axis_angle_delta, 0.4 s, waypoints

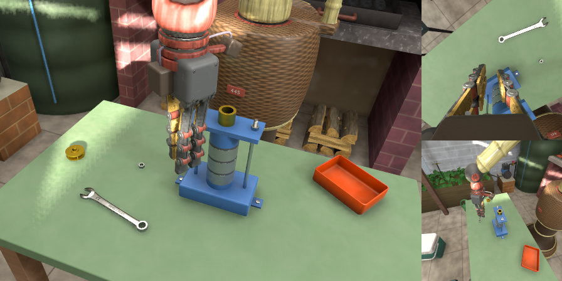R 720 107 185, 0 0 -100, -42 -91 1, 23. Camera 1091 317 547, -72 -31 -62, -44 89 6

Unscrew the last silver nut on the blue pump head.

position: -5.6 5.2 4.6; rotation: -0.01 0.00 -1.00 44.9
